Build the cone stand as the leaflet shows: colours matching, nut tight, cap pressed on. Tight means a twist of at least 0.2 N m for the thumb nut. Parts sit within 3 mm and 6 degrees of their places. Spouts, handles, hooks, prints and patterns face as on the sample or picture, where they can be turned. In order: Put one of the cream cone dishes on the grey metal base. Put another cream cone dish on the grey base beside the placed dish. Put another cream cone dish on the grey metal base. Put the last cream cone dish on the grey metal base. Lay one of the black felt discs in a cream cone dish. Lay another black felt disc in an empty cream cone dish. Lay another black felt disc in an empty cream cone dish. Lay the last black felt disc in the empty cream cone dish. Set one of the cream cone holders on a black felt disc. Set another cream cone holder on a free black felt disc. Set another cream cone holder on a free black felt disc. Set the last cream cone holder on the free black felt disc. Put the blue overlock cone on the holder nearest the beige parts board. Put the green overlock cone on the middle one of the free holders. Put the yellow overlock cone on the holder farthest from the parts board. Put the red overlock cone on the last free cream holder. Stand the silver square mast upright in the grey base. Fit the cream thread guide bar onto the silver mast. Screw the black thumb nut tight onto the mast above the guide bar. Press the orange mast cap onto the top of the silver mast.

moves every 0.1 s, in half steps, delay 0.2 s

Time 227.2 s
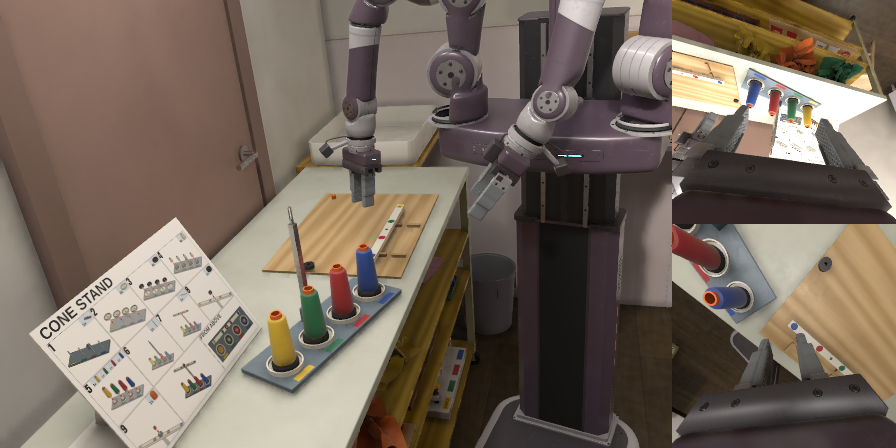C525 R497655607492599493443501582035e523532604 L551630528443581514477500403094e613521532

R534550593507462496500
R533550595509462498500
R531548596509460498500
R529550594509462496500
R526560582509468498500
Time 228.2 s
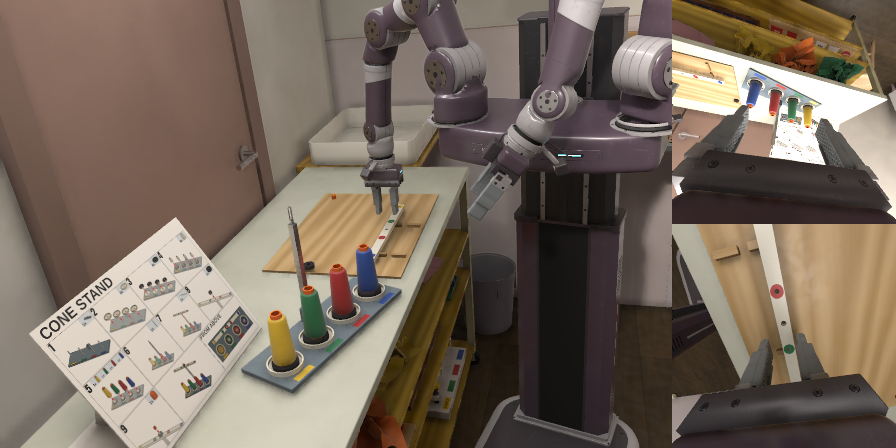C525 R512684651500600498406500533035e524560636 L551630529443581514477500403094e612521532

R498500499502500501500
hold
hold
hold
hold
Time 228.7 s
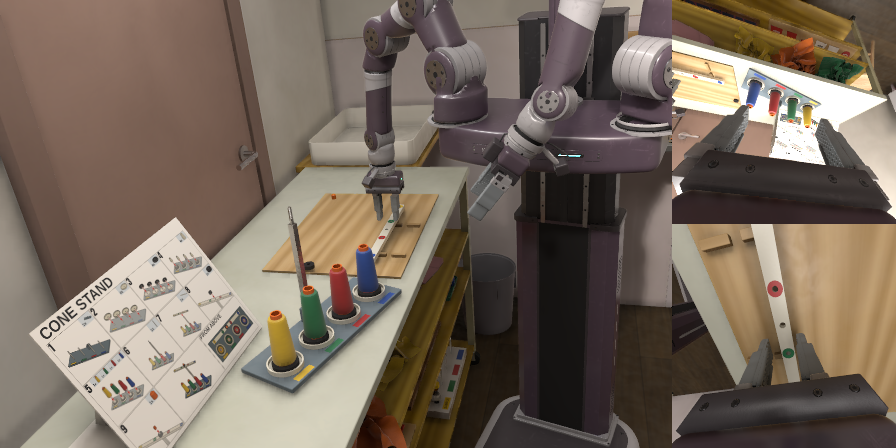C525 R512688652500600500406500533035e523563637 L551630529443581514477500403094e613521532

hold
R499498496
hold
hold
hold
hold
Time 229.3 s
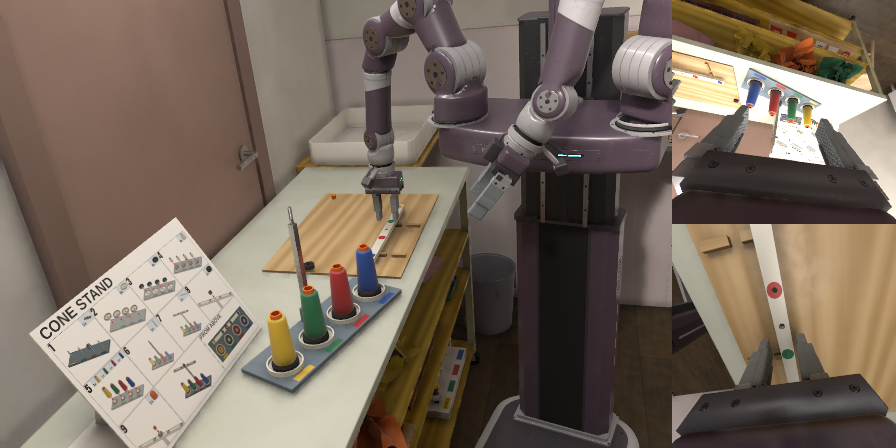C525 R511688652500600500406500533035e523563637 L551630529443581513477500403094e613521532

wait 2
R502510501
R501524502
R501530502
R501528502
R502524499e502528499 Le498500499
R503520497500498500500
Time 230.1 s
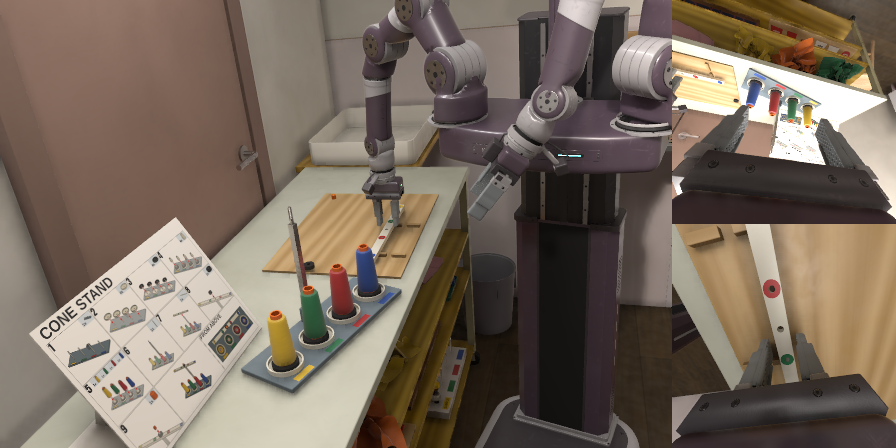C525 R511693652500600500406500533035e522567638 L551630529443581513477500403094e613521532

R501510496
hold
hold
R501498498500500500475
hold
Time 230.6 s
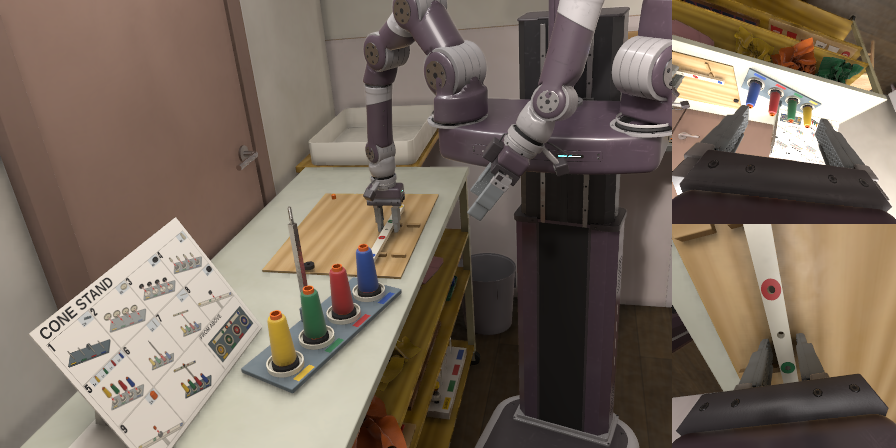C525 R512696652500600500405500532035e522572638 L551630529443581514477500403094e612521532

hold
hold
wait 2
R501478498
R499458496502496501500
R490450478500484500500
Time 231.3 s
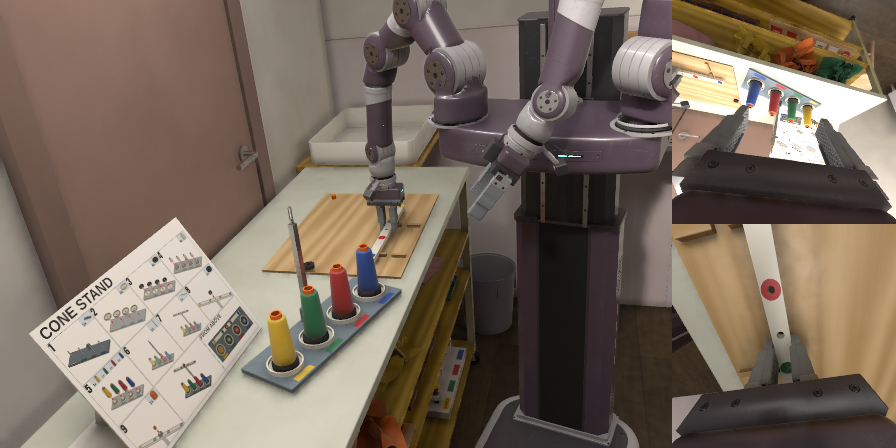C525 R512696652500600499405500532021e522572638 L551630529443581513477500403094e612521532

R480452461500472500500
R474454453500464500500
R473458451498462499500
R471460450498462499500
R471460450500462500500
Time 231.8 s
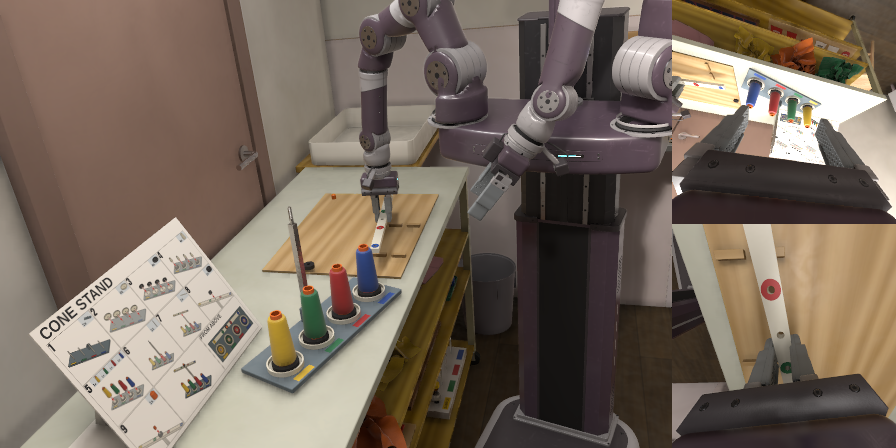C525 R508685646500600501401500515021e520560631 L551630529443581513477500403094e612521532

R473460451500460500500
R473460449498460499500
R471460448498462501500
R471460450498462501500
R473460451498460499500
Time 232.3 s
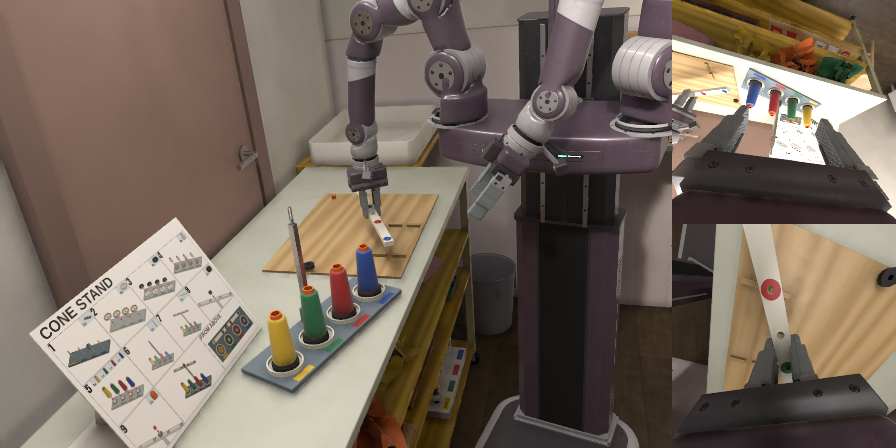C525 R500675633500600501402500479021e516550621 L551630529443581513477500403094e612521532

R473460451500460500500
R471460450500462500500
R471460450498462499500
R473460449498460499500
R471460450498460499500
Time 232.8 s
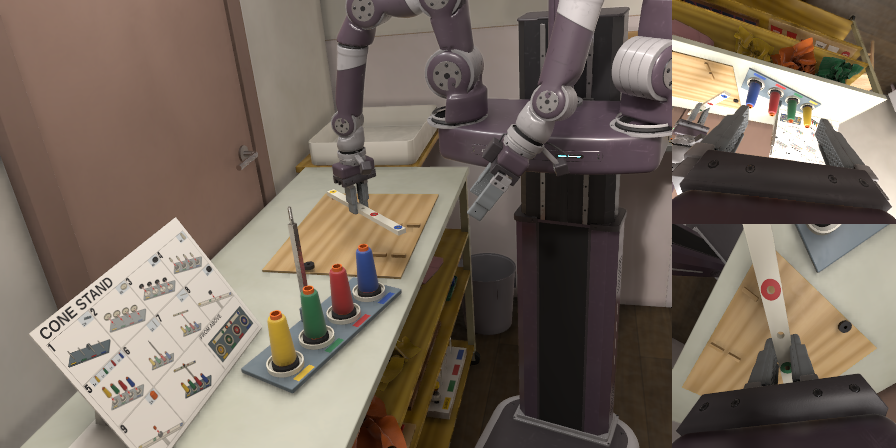C525 R492664620500600501416500446021e515542609 L551630528443581513477500403094e612521532

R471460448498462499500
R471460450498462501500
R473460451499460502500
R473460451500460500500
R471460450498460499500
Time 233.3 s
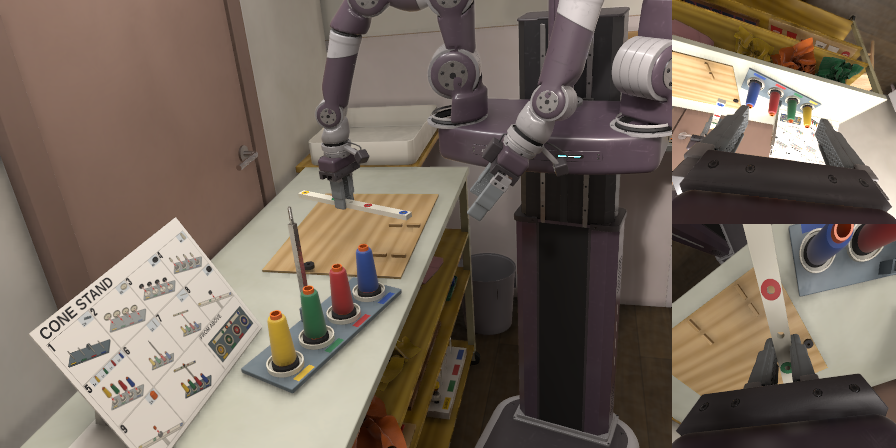C525 R485654606500600500440500420022e516534600 L551630528443581513477500403094e612521532

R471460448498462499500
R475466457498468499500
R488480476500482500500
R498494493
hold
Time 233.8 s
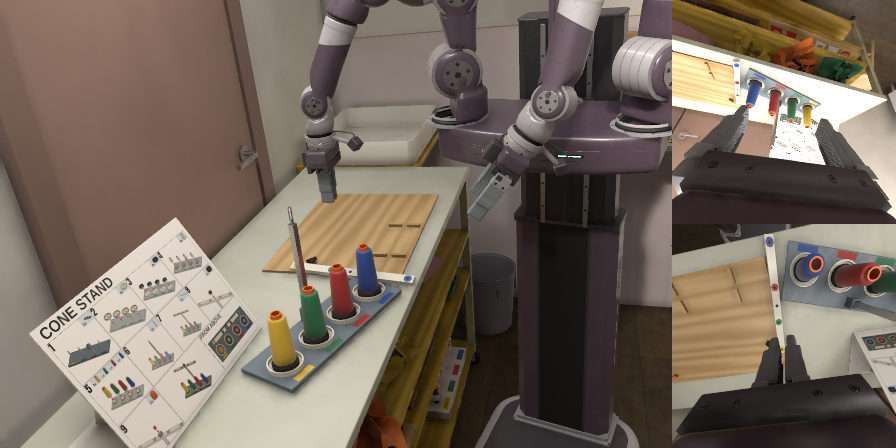C525 R477644594500600500470500404010e517529593 L551630528443581514477500403094e612521532

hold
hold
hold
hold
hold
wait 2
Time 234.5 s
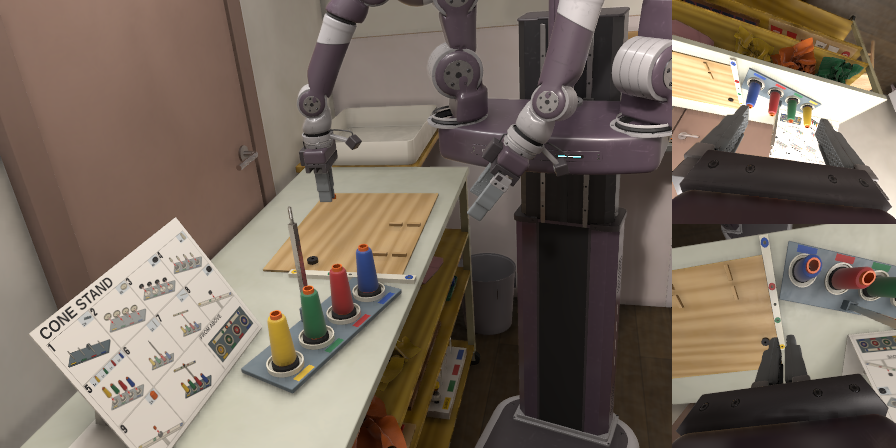C525 R477644593500600500473500404010e517529592 L551630528443581514477500403094e612521532

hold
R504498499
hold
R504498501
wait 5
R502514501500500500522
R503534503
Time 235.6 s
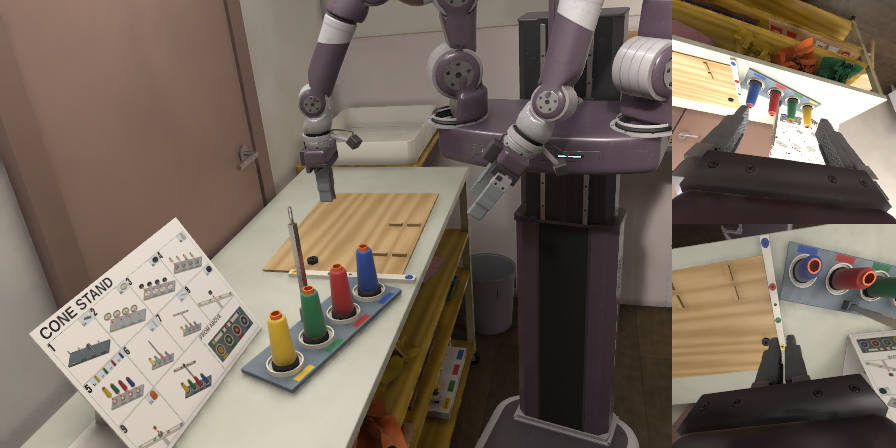C525 R477644593500600500473500404010e517529593 L551630528443581514477500403094e612521532

R504558507500502500500
R502576509
R501588511500502500500
R503592511499502502500
R505594512499504502500
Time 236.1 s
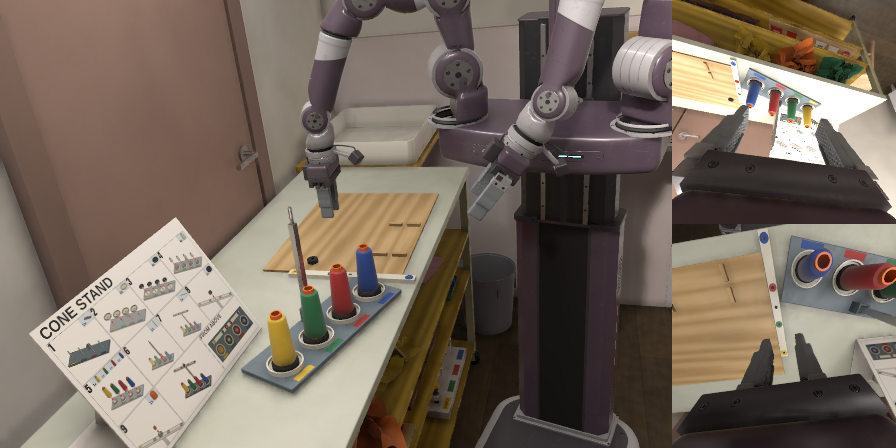C525 R477655595500600500472500404032e510537593 L551630528443581514477500403094e612521532

R505594512
R503590511
R503580511499502502500
R504562509
R503542505501502502500
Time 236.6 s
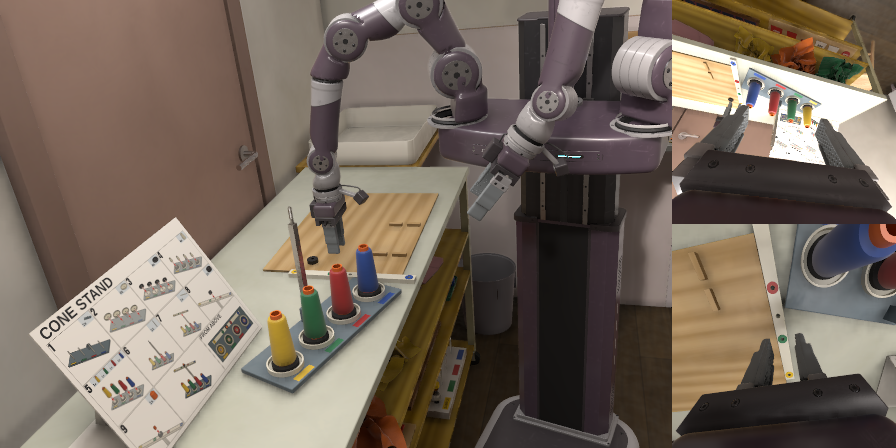C525 R477681598501600500470500405032e499557596 L551630528443581514477500403094e612521532

R501518502
R502504501
hold
hold
hold
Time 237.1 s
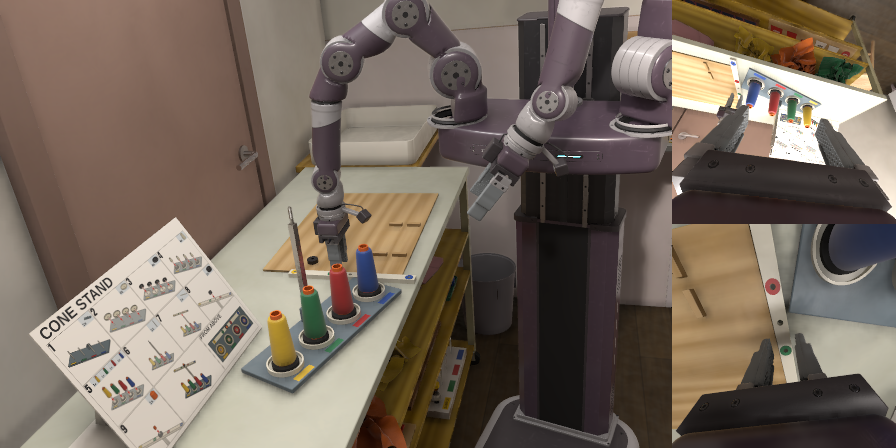C525 R478691599500600500469500405032e497566597 L551630528443581514477500403094e612521532

hold
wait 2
R502510501
R504522501
R504526501500502500500
R502524501
